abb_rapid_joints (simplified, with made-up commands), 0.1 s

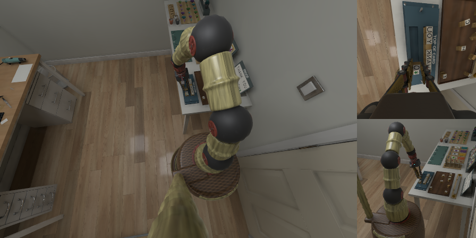R joints -4 19 33 91 -20 41 25, 586 -23 77, -2 -23 -97, -10 -97 23, 21. Torso joints 203. Base. Camera 33 178 869, 36 -9 -93, -25 -97 0
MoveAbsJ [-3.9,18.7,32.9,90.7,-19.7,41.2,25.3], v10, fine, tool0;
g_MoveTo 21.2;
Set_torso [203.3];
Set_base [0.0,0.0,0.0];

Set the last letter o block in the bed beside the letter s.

MoveAbsJ [-4.2,19.1,33.1,90.4,-19.7,41.0,25.9], v60, fine, tool0;
g_MoveTo 11.6;
Set_base [0.1,0.0,0.0];
